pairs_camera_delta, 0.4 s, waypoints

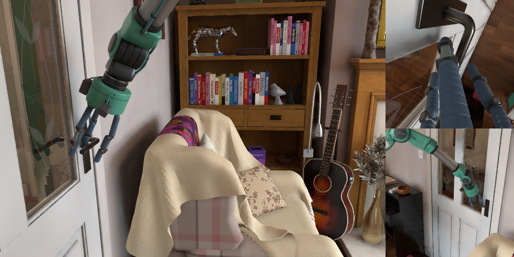R -290 59 861, -45 85 27, 54 2 84, 62. Camera 1323, -2 -97 -24

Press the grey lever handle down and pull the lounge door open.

position x=+0 y=+0 z=+1 rotation rx=+0.0 ry=+0.0 rz=-0.1 grip=-61
